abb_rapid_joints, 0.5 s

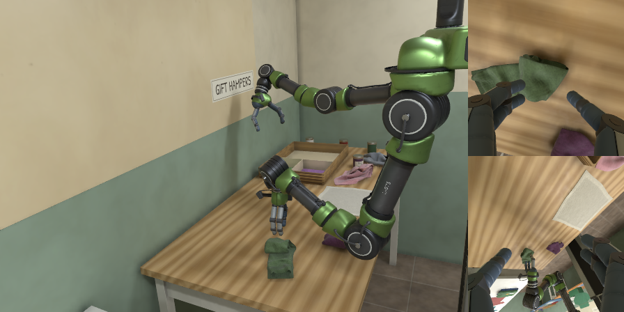R joints 17 74 40 39 -109 150, 714 -334 1133, -42 22 -88, -76 -61 21, 100, tips 0 -59 146, 12 57 147, -12 58 147. L joints -13 11 110 33 -105 123, 503 80 864, -1 11 -99, 13 -99 -11, 59, tips 0 39 146, 12 -37 147, -12 -38 146. Torso joints 568. Base. Camera 20 1164 1500, 49 -82 -29, -87 -49 -8
T_ROB_R: MoveAbsJ [17.1,74.1,39.5,38.6,-109.0,150.4], vmax, fine, tool0;
T_ROB_R: g_MoveTo 99.8;
T_ROB_R: Set_thumb [0.0,-59.4,145.7];
T_ROB_R: Set_index [11.5,57.4,146.9];
T_ROB_R: Set_middle [-11.5,57.6,146.9];
T_ROB_L: MoveAbsJ [-12.9,11.3,110.0,32.6,-105.0,123.3], vmax, fine, tool0;
T_ROB_L: g_MoveTo 59.3;
T_ROB_L: Set_thumb [0.0,38.9,145.6];
T_ROB_L: Set_index [11.5,-37.4,146.6];
T_ROB_L: Set_middle [-11.5,-37.5,146.4];
Set_torso [567.7];
Set_base [0.0,0.0,0.0];

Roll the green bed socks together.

T_ROB_R: MoveAbsJ [17.1,74.1,39.6,38.5,-109.0,150.4], vmax, fine, tool0;
T_ROB_R: g_MoveTo 100.2;
T_ROB_R: Set_thumb [0.0,-59.8,145.5];
T_ROB_R: Set_index [11.5,57.8,146.9];
T_ROB_R: Set_middle [-11.5,57.9,146.8];
T_ROB_L: MoveAbsJ [-17.0,9.7,103.4,28.0,-102.9,114.2], vmax, fine, tool0;
T_ROB_L: g_MoveTo 59.4;
T_ROB_L: Set_thumb [0.0,39.2,145.6];
T_ROB_L: Set_index [11.5,-37.2,146.7];
T_ROB_L: Set_middle [-11.5,-37.4,146.4];
Set_base [-0.1,0.0,0.0];
